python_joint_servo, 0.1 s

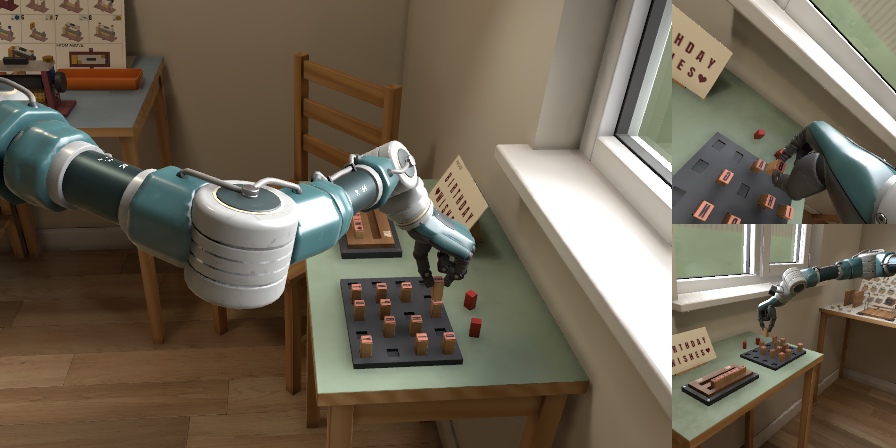R joints 71 74 -83 93 48 -63 72, 560 -462 95, 0 0 -100, 77 -64 0, 4, tips 15 32 124, 16 59 125, 6 44 67, -9 40 59, -21 40 53. Torso joints 672. Base. Camera -125 -894 687, 61 59 -53, 71 -71 3
arm.servo_j([1.239, 1.295, -1.456, 1.626, 0.845, -1.093, 1.248])
arm.gripper.move(0.004)
arm.move_thumb(0.015, 0.032, 0.124)
arm.move_index(0.016, 0.059, 0.125)
arm.move_middle(0.006, 0.044, 0.067)
arm.move_ring(-0.009, 0.040, 0.059)
arm.move_little(-0.021, 0.040, 0.053)
torso.move(0.672)
base.move(0.000, 0.000, 0.000)

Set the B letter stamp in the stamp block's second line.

arm.servo_j([1.264, 1.184, -1.448, 1.627, 0.815, -1.193, 1.315])
arm.gripper.move(0.000)
arm.move_thumb(0.015, 0.040, 0.122)
arm.move_index(0.017, 0.053, 0.123)
arm.move_middle(0.006, 0.044, 0.065)
arm.move_ring(-0.010, 0.040, 0.058)
